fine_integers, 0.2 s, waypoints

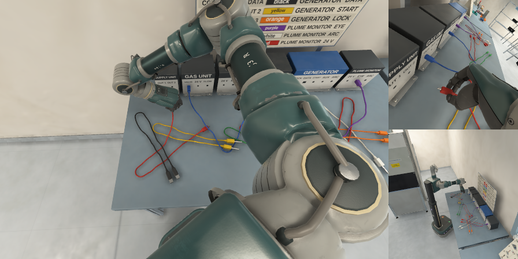R 506 -237 868, 8 -12 -99, -57 -82 5, 7, tips 14 33 124, 25 56 126, 7 55 125, -10 43 56, -22 42 51. Base. Head -37 60. Camera 107 -44 1440, 39 -30 -87, -61 -79 0
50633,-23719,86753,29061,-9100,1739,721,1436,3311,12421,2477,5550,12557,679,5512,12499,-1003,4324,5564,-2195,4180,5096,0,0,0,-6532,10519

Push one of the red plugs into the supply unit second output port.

51415,-24219,86487,28934,-9478,1702,0,1677,5118,11819,2211,4676,12252,554,4860,12123,-1016,4352,5550,-2155,4179,5091,-7,-10,0,-6515,10514
